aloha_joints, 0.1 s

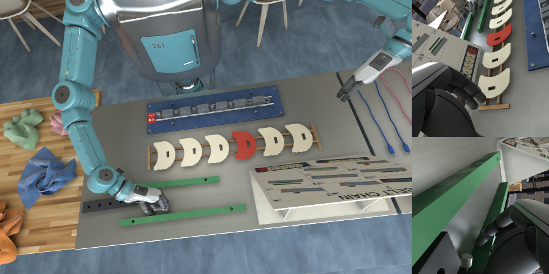R joints 79 19 -79 42 117 -39 -103, 713 -114 16, 58 7 -81, -2 100 6, 27, tips 14 18 125, 15 75 126, 7 44 74. L joints 61 86 -44 67 120 -87 -74, 415 572 154, 0 0 -100, -58 81 0, 56, tips 15 -11 124, 21 -82 126, 4 -83 125. Torso joints 279. Base. Camera 751 121 736, -38 -5 -93, 11 99 -10
[1.061, 1.500, -0.765, 1.161, 2.093, -1.511, -1.293, 0.59, 0.015, -0.011, 0.124, 0.021, -0.082, 0.126, 0.004, -0.083, 0.125, 1.381, 0.332, -1.384, 0.737, 2.034, -0.688, -1.800, 0.28, 0.014, 0.018, 0.125, 0.015, 0.075, 0.126, 0.007, 0.044, 0.074, 0.279, 0.000, 0.000, 0.000]

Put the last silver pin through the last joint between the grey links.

[1.061, 1.500, -0.765, 1.160, 2.092, -1.512, -1.293, 0.59, 0.015, -0.011, 0.124, 0.021, -0.082, 0.126, 0.004, -0.083, 0.125, 1.379, 0.330, -1.389, 0.750, 2.027, -0.677, -1.783, 0.06, 0.017, 0.036, 0.121, 0.017, 0.057, 0.121, 0.007, 0.044, 0.072, 0.279, 0.000, 0.000, 0.000]
